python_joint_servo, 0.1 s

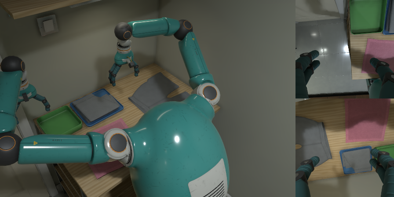R joints 145 49 -77 100 125 -97 -1, 384 -11 1112, 0 0 -100, 5 100 0, 108, tips 0 -64 146, 12 62 147, -12 62 147. L joints 150 103 -103 102 -68 105 -64, 427 410 1077, 0 0 -100, -5 -100 0, 108, tips 0 63 146, 12 -62 147, -12 -62 147. Torso joints 398. Base. Camera -400 468 1820, 58 -46 -67, -59 -80 4
right.servo_j([2.535, 0.864, -1.339, 1.753, 2.189, -1.687, -0.022])
right.gripper.move(0.108)
right.move_thumb(0.000, -0.064, 0.146)
right.move_index(0.012, 0.062, 0.147)
right.move_middle(-0.012, 0.062, 0.147)
left.servo_j([2.618, 1.794, -1.797, 1.773, -1.179, 1.833, -1.113])
left.gripper.move(0.108)
left.move_thumb(0.000, 0.063, 0.146)
left.move_index(0.012, -0.062, 0.147)
left.move_middle(-0.012, -0.062, 0.147)
torso.move(0.398)
base.move(0.000, 0.000, 0.000)

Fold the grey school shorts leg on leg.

right.servo_j([2.513, 0.899, -1.352, 1.765, 2.170, -1.682, -0.005])
right.gripper.move(0.093)
right.move_thumb(0.000, -0.057, 0.146)
right.move_index(0.012, 0.051, 0.147)
right.move_middle(-0.012, 0.051, 0.147)
left.servo_j([2.604, 1.762, -1.781, 1.819, -1.156, 1.804, -1.093])
left.gripper.move(0.093)
left.move_thumb(0.000, 0.057, 0.146)
left.move_index(0.012, -0.051, 0.147)
left.move_middle(-0.012, -0.051, 0.147)
